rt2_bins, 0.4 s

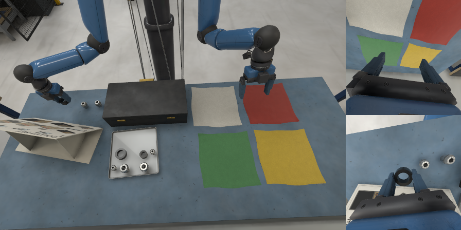R 296 -549 96, -8 1 -100, 0 100 1, 45. L 446 382 228, 32 11 -94, -2 99 11, 94. Base. Camera 806 29 788, -46 0 -89, 8 100 -4

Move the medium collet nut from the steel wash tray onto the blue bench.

0 124 124 83 128 132 128 160 128 128 128 128 128 128 0 128 128 128
